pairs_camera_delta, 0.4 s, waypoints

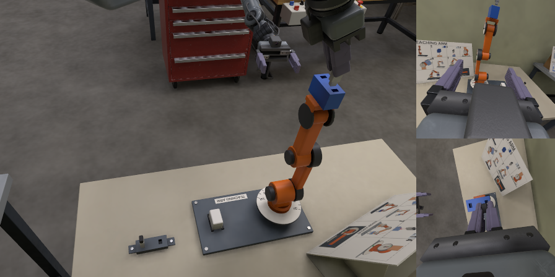R 234 -133 523, 40 57 72, 20 71 -67, 11. L 220 -216 883, 9 72 -69, -100 3 -9, 94. Base. Camera 1558, 5 -69 -72

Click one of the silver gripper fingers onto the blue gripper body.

R: position x=+11 y=+0 z=+3 rotation rx=-0.1 ry=-0.2 rz=-0.7 grip=-11 | L: position x=+0 y=+0 z=+0 rotation rx=+0.0 ry=+0.0 rz=+0.1 | base forward=+0 left=+0 turn_left=+0.0
